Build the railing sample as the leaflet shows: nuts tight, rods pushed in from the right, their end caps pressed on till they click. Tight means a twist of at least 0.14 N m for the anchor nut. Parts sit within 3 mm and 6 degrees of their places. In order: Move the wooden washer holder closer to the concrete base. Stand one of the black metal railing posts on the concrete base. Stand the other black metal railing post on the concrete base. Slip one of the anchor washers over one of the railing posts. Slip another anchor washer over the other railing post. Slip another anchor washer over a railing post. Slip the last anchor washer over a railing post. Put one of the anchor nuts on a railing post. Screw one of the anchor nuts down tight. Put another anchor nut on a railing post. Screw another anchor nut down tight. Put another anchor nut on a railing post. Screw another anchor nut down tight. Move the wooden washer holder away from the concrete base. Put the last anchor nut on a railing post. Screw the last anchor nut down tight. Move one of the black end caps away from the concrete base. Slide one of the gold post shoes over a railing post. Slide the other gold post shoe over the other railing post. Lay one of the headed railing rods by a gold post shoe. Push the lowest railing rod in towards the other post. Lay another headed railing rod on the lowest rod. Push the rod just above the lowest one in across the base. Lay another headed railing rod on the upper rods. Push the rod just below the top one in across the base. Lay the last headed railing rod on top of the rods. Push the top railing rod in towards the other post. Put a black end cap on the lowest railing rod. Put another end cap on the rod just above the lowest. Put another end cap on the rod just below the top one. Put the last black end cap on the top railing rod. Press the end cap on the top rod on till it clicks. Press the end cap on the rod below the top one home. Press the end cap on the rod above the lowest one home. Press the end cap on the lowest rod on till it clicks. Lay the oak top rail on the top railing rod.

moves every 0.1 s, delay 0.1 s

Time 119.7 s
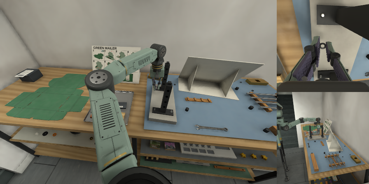C542 R534612394509600499598491485013e470559327

R510509530501501498500
R511508521
R508505514
R505503508501500500500
R503501504
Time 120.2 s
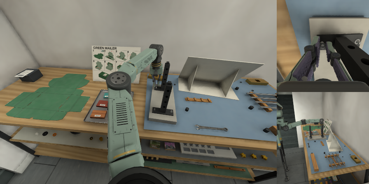C542 R537616409512599498598488483013e484564332

hold
hold
R500500500
hold
R500501499
R499503496
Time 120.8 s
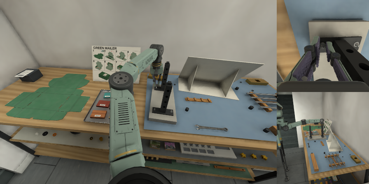C542 R538617410512599498598488483013e486565333

R499506493
R499508493
R499508496
R500507498
R500507500
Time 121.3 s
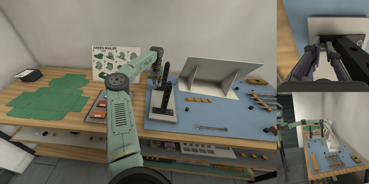C542 R537620407512599498598488483013e482566332

hold
hold
R500501500500500500507
hold
hold
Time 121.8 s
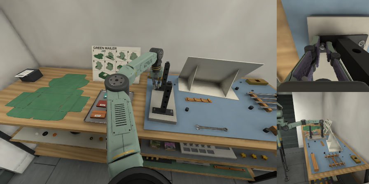C542 R537621407512599498598488483013e482566332

hold
hold
hold
R498494501
R496485501
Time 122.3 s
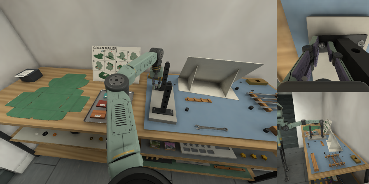C542 R537621407512599498598488483020e482566332

R491475498
R483469495
R475466491
R470464487
R470459484
